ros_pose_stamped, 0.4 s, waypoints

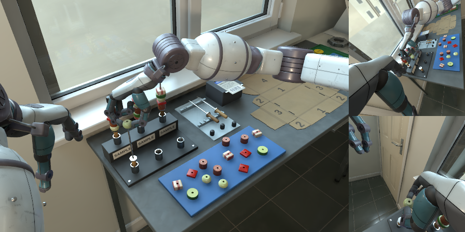R 769 146 1003, -16 30 -94, 88 47 0, 11, tips 24 35 133, 26 78 136, 8 55 79. L 693 384 1117, 0 0 -100, -54 84 0, 119, tips 22 14 152, 30 -130 154, 6 -130 154. Base. Camera 207 548 1576, 53 -57 -62, -75 -66 -3
right_pose: {position: {x: 0.7694, y: 0.1458, z: 1.0029}, orientation: {x: -0.508, y: -0.844, z: -0.087, w: 0.149}}
right_gripper: {position: 0.0110}
right_thumb: {thumb_x: 0.0241, thumb_y: 0.0353, thumb_z: 0.1331}
right_index: {index_x: 0.0262, index_y: 0.0783, index_z: 0.1357}
right_middle: {middle_x: 0.0085, middle_y: 0.0550, middle_z: 0.0791}
left_pose: {position: {x: 0.6933, y: 0.3840, z: 1.1171}, orientation: {x: 0.280, y: -0.960, z: 0.000, w: 0.001}}
left_gripper: {position: 0.1190}
left_thumb: {thumb_x: 0.0215, thumb_y: 0.0135, thumb_z: 0.1519}
left_index: {index_x: 0.0299, index_y: -0.1297, index_z: 0.1536}
left_middle: {middle_x: 0.0058, middle_y: -0.1302, middle_z: 0.1545}
base: {forward: 0.0000, left: 0.0000, turn_left: 0.000}

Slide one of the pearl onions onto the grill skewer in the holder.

right_pose: {position: {x: 0.7666, y: 0.1501, z: 0.9952}, orientation: {x: -0.508, y: -0.844, z: -0.087, w: 0.149}}
right_gripper: {position: 0.0000}
right_thumb: {thumb_x: 0.0245, thumb_y: 0.0406, thumb_z: 0.1315}
right_index: {index_x: 0.0272, index_y: 0.0723, index_z: 0.1334}
right_middle: {middle_x: 0.0085, middle_y: 0.0551, middle_z: 0.0790}
left_pose: {position: {x: 0.6933, y: 0.3839, z: 1.1172}, orientation: {x: 0.280, y: -0.960, z: 0.000, w: 0.001}}
base: {forward: -0.0001, left: 0.0001, turn_left: 0.000}
